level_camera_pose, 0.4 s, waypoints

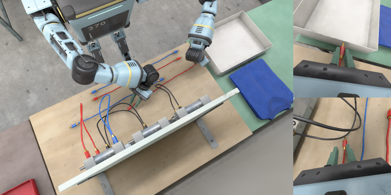R -44 958 270, -41 74 -53, -79 1 62, 25. L 387 969 569, 56 74 36, 54 0 -84, 15. Base. Camera 1853, 3 95 30, 100 -3 0
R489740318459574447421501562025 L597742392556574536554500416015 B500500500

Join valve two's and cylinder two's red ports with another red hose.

L598742393556574536554500416000
